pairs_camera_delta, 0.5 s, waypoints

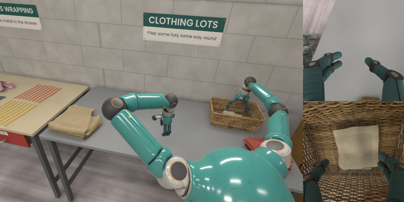R 638 66 1329, -14 84 53, 96 24 -12, 114, tips 0 -66 145, 12 65 147, -12 65 146. L 70 161 1035, -10 69 72, -22 -72 66, 53, tips 0 35 146, 12 -35 147, -12 -34 146. Base. Camera 828, 4 -85 -52

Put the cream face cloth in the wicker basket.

R: position x=-1 y=-72 z=-69 rotation rx=+5.9 ry=+0.3 rz=-4.3 grip=+1 thumb thumb_x=+0 thumb_y=-1 thumb_z=+1 index index_x=+0 index_y=+0 index_z=+0 middle middle_x=+0 middle_y=+0 middle_z=+0 | L: position x=+0 y=+0 z=+0 grip=+1 thumb thumb_x=+0 thumb_y=+0 thumb_z=+0 index index_x=+0 index_y=+0 index_z=+0 middle middle_x=+0 middle_y=+0 middle_z=+0 | base forward=+0 left=+0 turn_left=+0.0
